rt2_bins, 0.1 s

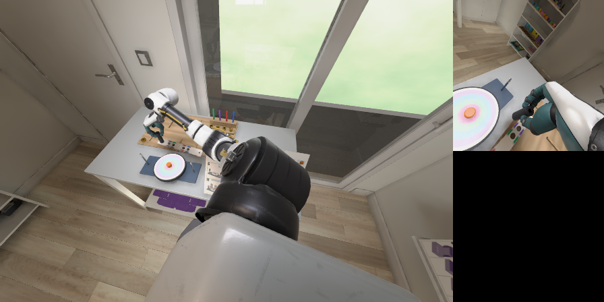R 550 -427 980, 0 0 -100, 89 45 0, 14, tips 15 32 124, 24 60 125, 6 60 125, -10 42 56, -22 42 51. Base. Head -67 53. Camera 21 -74 1549, 23 -55 -80, -92 -39 0

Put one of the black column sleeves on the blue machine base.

0 136 144 130 126 128 116 254 128 128 128 128 128 128 128 128 128 128 128 128 128 128 128 128 128 128 128 128
